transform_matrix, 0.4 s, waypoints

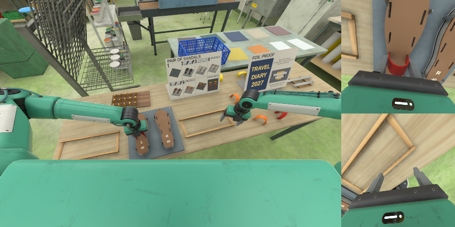R 461 -359 901, 0 0 -100, -29 -96 0, 87. L 389 181 867, 0 0 -100, 24 -97 0, 54. Base. Head 0 57. Camera 125 -1 1507, 55 0 -84, 0 -100 0
right matrix: 0.956 -0.293 0.001 0.461 -0.293 -0.956 0.001 -0.359 0.001 -0.001 -1.000 0.901; gripper: 0.087
left matrix: 0.970 0.244 -0.001 0.389 0.244 -0.970 -0.002 0.181 -0.001 0.002 -1.000 0.867; gripper: 0.054
base: 0.000 0.000 0.000
head: 0.000 0.991

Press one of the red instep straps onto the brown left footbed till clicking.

right matrix: 0.956 -0.293 0.001 0.461 -0.293 -0.956 0.000 -0.359 0.001 0.000 -1.000 0.901
left matrix: 0.969 0.247 0.001 0.389 0.247 -0.969 -0.004 0.181 0.000 0.004 -1.000 0.856; gripper: 0.046
